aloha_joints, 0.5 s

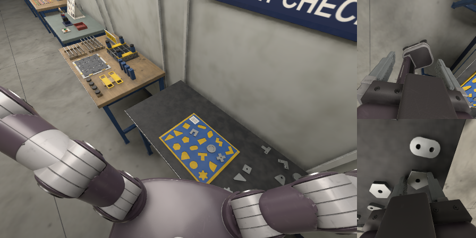R joints 72 40 53 79 0 8 -43, 162 -508 18, 0 -1 -100, -48 -88 1, 48. L joints 68 19 23 122 0 16 -11, 168 460 195, 0 0 -100, 84 -54 0, 94. Torso joints 853. Base. Camera 14 9 870, 59 8 -80, 13 -99 0
[1.192, 0.333, 0.410, 2.125, -0.009, 0.272, -0.185, 1.00, 1.260, 0.704, 0.918, 1.374, -0.008, 0.139, -0.756, 0.51, 0.853, 0.000, 0.000, 0.000]

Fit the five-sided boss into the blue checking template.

[1.192, 0.334, 0.409, 2.124, -0.009, 0.272, -0.186, 1.00, 1.243, 0.588, 0.923, 1.466, -0.009, 0.157, -0.746, 0.41, 0.853, 0.000, 0.000, 0.000]
